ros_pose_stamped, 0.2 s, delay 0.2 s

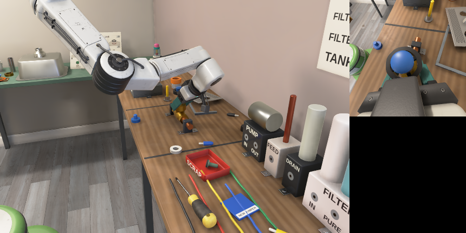R 781 -1 80, -25 66 -71, 93 36 1, 52. Camera 408 -967 497, 31 86 -41, 94 -35 -1
pose: {position: {x: 0.7813, y: -0.0006, z: 0.0796}, orientation: {x: -0.523, y: -0.763, z: -0.218, w: 0.312}}
gripper: {position: 0.0518}

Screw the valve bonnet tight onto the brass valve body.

pose: {position: {x: 0.7809, y: -0.0007, z: 0.0792}, orientation: {x: -0.528, y: -0.759, z: -0.220, w: 0.312}}
gripper: {position: 0.0354}
